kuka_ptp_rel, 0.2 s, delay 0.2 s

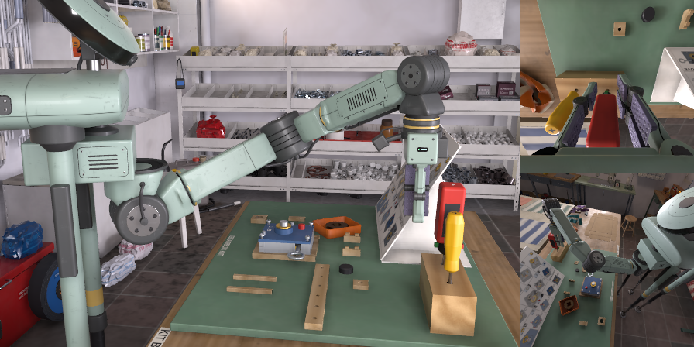R joints -12 112 73 68 74 112 138, 739 -244 190, 1 -1 -100, 35 94 0, 32. Torso joints 602. Base. Camera 269 -1188 502, 18 96 -23, 98 -18 -1

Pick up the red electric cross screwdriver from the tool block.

PTP_REL {A1 0.65, A2 0.06, A3 0.30, A4 -1.08, A5 0.27, A6 0.04, A7 0.52}
GRIP(75.2)
